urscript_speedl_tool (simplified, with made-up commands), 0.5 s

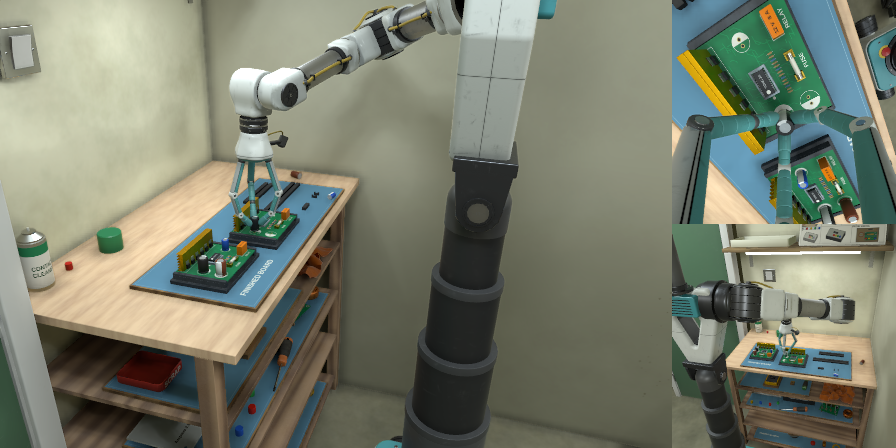R -168 508 1103, -2 100 -5, 27 -4 -96, 14, tips 0 -12 197, 12 7 198, -12 8 198. Base. Camera 567, 1 42 91, 100 -3 0

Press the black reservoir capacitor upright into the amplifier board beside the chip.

speedl(in_tool([-0.003, -0.001, -0.011, 0.00, -0.01, 0.00]), a=5)
rq_move(209)
set_thumb([0.000, 0.002, -0.001])
set_index([0.004, -0.004, 0.003])
set_middle([-0.004, -0.001, 0.002])
set_base([0.000, 0.000, 0.000])
